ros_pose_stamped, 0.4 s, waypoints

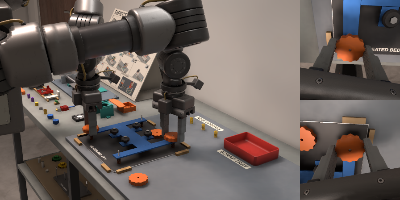R 536 -79 915, 0 0 -100, 40 -92 0, 46. L 344 67 915, 0 0 -100, -5 -100 0, 46. Camera 15 -1104 1456, 38 86 -36, 91 -41 -1
right_pose: {position: {x: 0.5360, y: -0.0787, z: 0.9148}, orientation: {x: 0.979, y: 0.206, z: 0.001, w: 0.001}}
right_gripper: {position: 0.0459}
left_pose: {position: {x: 0.3444, y: 0.0669, z: 0.9148}, orientation: {x: 1.000, y: -0.027, z: 0.000, w: 0.001}}
left_gripper: {position: 0.0459}

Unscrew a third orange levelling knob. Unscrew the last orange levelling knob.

right_pose: {position: {x: 0.5357, y: -0.0786, z: 0.9142}, orientation: {x: 0.937, y: 0.349, z: 0.001, w: 0.001}}
right_gripper: {position: 0.0377}
left_pose: {position: {x: 0.3445, y: 0.0671, z: 0.9152}, orientation: {x: 0.993, y: 0.121, z: 0.000, w: 0.001}}
left_gripper: {position: 0.0376}
